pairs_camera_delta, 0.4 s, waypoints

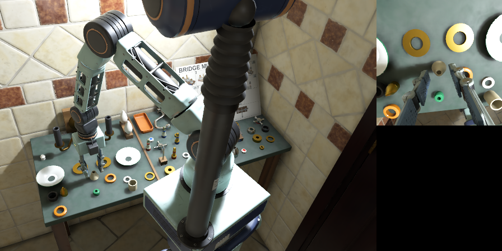R -357 164 1261, -9 74 66, 84 -30 45, 43. Base. Camera 1049, 9 -74 -67

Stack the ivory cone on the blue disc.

position x=-3 y=+22 z=+20 rotation rx=-0.2 ry=-0.3 rz=+0.3 grip=-15 | base forward=+0 left=+0 turn_left=+0.0
